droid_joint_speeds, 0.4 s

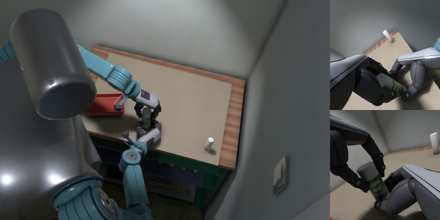R joints 33 11 -79 82 129 35 -19, 444 128 29, 23 88 -41, 97 -25 0, 27, tips 15 26 124, 21 67 125, 4 69 124. L joints 42 44 -60 121 27 -65 40, 445 130 81, -1 -1 -100, -88 47 1, 26, tips 17 -25 124, 25 -66 126, 6 -65 125. Torso joints 243. Base. Camera 56 -473 1201, 34 44 -83, 87 -49 10

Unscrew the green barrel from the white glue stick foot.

[-0.25, -0.29, 0.11, -0.10, -0.22, 0.61, 0.04, 0.87, 0.000, 0.000, 0.000, 0.000, 0.000, 0.000, 0.000, 0.000, 0.000, -0.25, -0.67, 0.15, -0.06, -0.97, -1.31, 1.25, 0.86, -0.009, 0.082, 0.032, 0.008, -0.046, 0.016, 0.001, -0.036, 0.016, 0.000, 0.000, 0.000, 0.000]
